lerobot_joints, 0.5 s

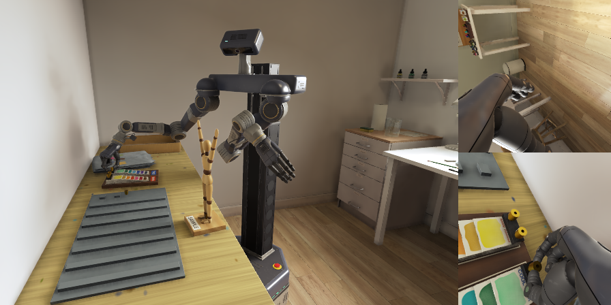R joints 80 53 -68 74 64 -64 -26, 503 -480 50, -1 0 -100, 99 14 -1, 2, tips 17 35 106, 19 60 108, 6 44 66, -9 40 59, -21 40 53. L joints -69 45 81 135 -95 -94 -35, 199 342 186, -70 29 -65, -58 -76 29, 96, tips 15 12 123, 21 -106 124, 4 -106 125, -13 -107 122, -28 -104 102. Torso joints 515. Base. Camera 1057 883 533, -70 -66 -27, -69 72 1
{"right_j1.pos": 79.8, "right_j2.pos": 53.2, "right_j3.pos": -68.4, "right_j4.pos": 74.4, "right_j5.pos": 63.9, "right_j6.pos": -63.7, "right_j7.pos": -26.3, "right_grip.pos": 2, "right_thumb_x.pos": 17.4, "right_thumb_y.pos": 35.0, "right_thumb_z.pos": 105.6, "right_index_x.pos": 18.6, "right_index_y.pos": 60.4, "right_index_z.pos": 107.7, "right_middle_x.pos": 6.3, "right_middle_y.pos": 43.5, "right_middle_z.pos": 65.8, "right_ring_x.pos": -9.4, "right_ring_y.pos": 39.9, "right_ring_z.pos": 58.7, "right_little_x.pos": -21.2, "right_little_y.pos": 40.0, "right_little_z.pos": 53.2, "left_j1.pos": -68.7, "left_j2.pos": 45.3, "left_j3.pos": 80.7, "left_j4.pos": 135.1, "left_j5.pos": -95.1, "left_j6.pos": -93.6, "left_j7.pos": -35.3, "left_grip.pos": 100, "left_thumb_x.pos": 15.0, "left_thumb_y.pos": 12.0, "left_thumb_z.pos": 123.1, "left_index_x.pos": 21.1, "left_index_y.pos": -105.7, "left_index_z.pos": 124.2, "left_middle_x.pos": 4.0, "left_middle_y.pos": -106.2, "left_middle_z.pos": 125.3, "left_ring_x.pos": -12.6, "left_ring_y.pos": -106.9, "left_ring_z.pos": 121.5, "left_little_x.pos": -28.2, "left_little_y.pos": -104.4, "left_little_z.pos": 102.2, "t1.pos": 515.4, "forward.pos": 0.0, "left.pos": 0.0, "turn_left.pos": 0.0}

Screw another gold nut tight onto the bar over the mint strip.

{"right_j1.pos": 72.1, "right_j2.pos": 45.0, "right_j3.pos": -67.7, "right_j4.pos": 86.4, "right_j5.pos": 15.4, "right_j6.pos": -77.8, "right_j7.pos": 47.0, "right_grip.pos": 1, "right_thumb_x.pos": 18.6, "right_thumb_y.pos": 38.9, "right_thumb_z.pos": 103.6, "right_index_x.pos": 19.1, "right_index_y.pos": 55.3, "right_index_z.pos": 105.7, "right_middle_x.pos": 6.3, "right_middle_y.pos": 44.5, "right_middle_z.pos": 62.8, "right_ring_x.pos": -10.4, "right_ring_y.pos": 41.1, "right_ring_z.pos": 56.2, "right_little_x.pos": -21.4, "right_little_y.pos": 41.6, "right_little_z.pos": 51.0, "left_j1.pos": -68.8, "left_j2.pos": 45.3, "left_j3.pos": 80.7, "left_j4.pos": 134.9, "left_j5.pos": -95.2, "left_j6.pos": -93.6, "left_j7.pos": -35.2, "left_grip.pos": 100, "left_thumb_x.pos": 15.0, "left_thumb_y.pos": 12.0, "left_thumb_z.pos": 123.1, "left_index_x.pos": 21.1, "left_index_y.pos": -105.7, "left_index_z.pos": 124.2, "left_middle_x.pos": 4.0, "left_middle_y.pos": -106.2, "left_middle_z.pos": 125.3, "left_ring_x.pos": -12.6, "left_ring_y.pos": -106.9, "left_ring_z.pos": 121.5, "left_little_x.pos": -28.2, "left_little_y.pos": -104.4, "left_little_z.pos": 102.2, "t1.pos": 515.4, "forward.pos": 0.0, "left.pos": 0.0, "turn_left.pos": 0.0}
